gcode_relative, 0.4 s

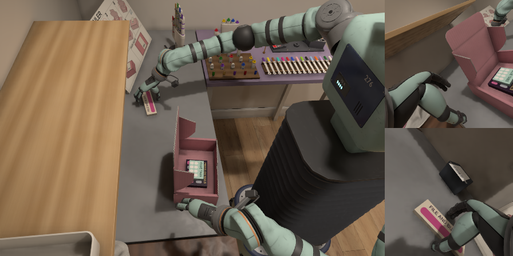R 641 -335 21, 0 0 -100, 98 19 0, 60, tips 13 3 104, 18 75 105, 3 76 105. L 514 199 138, 6 -31 -95, -91 39 -18, 62, tips 13 -2 105, 17 -77 106, 4 -76 105. Base. Camera 591 481 837, -11 -62 -77, -99 11 5

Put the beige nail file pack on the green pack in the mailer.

T1 G91 G1 X-0.5 Y-0.1 Z-5.6 A0.0 B0.0 C0.0 S56.2
T1 M100 (thumb) 0.0 3.7 0.0
T1 M100 (index) 0.0 -2.3 0.0
T1 M100 (middle) 0.0 -1.8 0.0
T2 G91 G1 X0.0 Y0.0 Z0.0 A0.0 B0.0 C0.0 S62.0
